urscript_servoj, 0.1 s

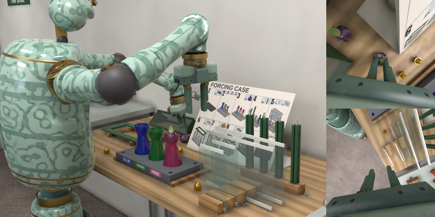R joints 125 78 -94 111 -130 138 -114, 403 -408 314, 0 0 -100, 99 10 0, 34. L joints 91 37 -100 85 103 -76 34, 571 196 59, 14 -11 -98, -61 -79 0, 16. Torso joints 290. Base. Camera 5 -1465 600, 27 93 -24, 96 -29 -5
servoj([2.1791, 1.3581, -1.6349, 1.9374, -2.2638, 2.4103, -1.9820]) # right
rq_move(175) # right
servoj([1.5815, 0.6542, -1.7428, 1.4897, 1.8040, -1.3301, 0.5924]) # left
rq_move(218) # left
set_torso([0.290])
set_base([0.000, 0.000, 0.0000])

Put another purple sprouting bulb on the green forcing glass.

servoj([1.5945, 0.6572, -1.7403, 1.4985, 1.8164, -1.3440, 0.6000]) # left
rq_move(224) # left
set_base([0.000, 0.000, -0.0002])
